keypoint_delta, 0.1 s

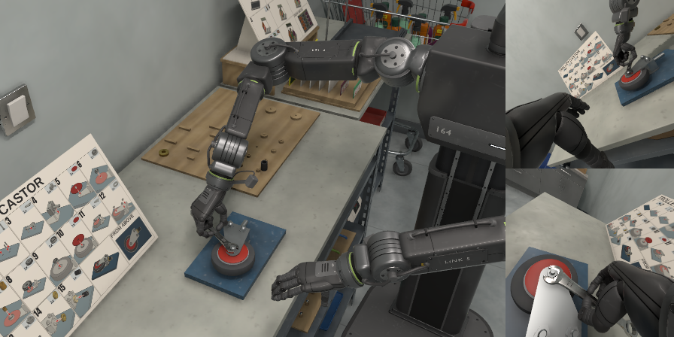R -89 878 898, 17 98 -4, -78 11 -61, 2, tips 15 28 90, 15 48 93, 5 37 62, -8 34 55, -18 32 50. L 92 821 671, -29 96 4, 95 29 -13, 81, tips 13 10 103, 18 -89 104, 3 -90 105, -11 -90 102, -24 -88 86. Base. Camera 938, 0 61 79, 100 0 0

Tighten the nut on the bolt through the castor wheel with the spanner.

R500500500496500496503499502t498512496i505483484m500500501r500500500l500500500 L500500500 B500500500
